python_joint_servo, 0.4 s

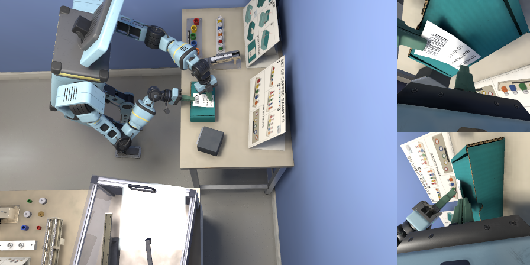R joints 39 16 -41 117 -28 -68 -40, 550 -112 896, 94 -1 -34, -34 3 -94, 0. L joints 97 -12 -62 38 -118 72 163, 647 -113 905, 21 -35 -91, 87 49 1, 0. Torso joints 430. Base. Camera 656 -1003 2686, -4 36 -93, 100 -1 -5
right.servo_j([0.676, 0.273, -0.720, 2.048, -0.488, -1.182, -0.700])
right.gripper.move(0.000)
left.servo_j([1.696, -0.207, -1.086, 0.669, -2.067, 1.254, 2.840])
left.gripper.move(0.000)
torso.move(0.430)
base.move(0.000, 0.000, 0.000)

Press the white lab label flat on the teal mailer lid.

right.servo_j([0.672, 0.274, -0.721, 2.040, -0.492, -1.173, -0.694])
right.gripper.move(0.013)
left.servo_j([1.672, -0.234, -1.095, 0.598, -2.071, 1.202, 2.802])
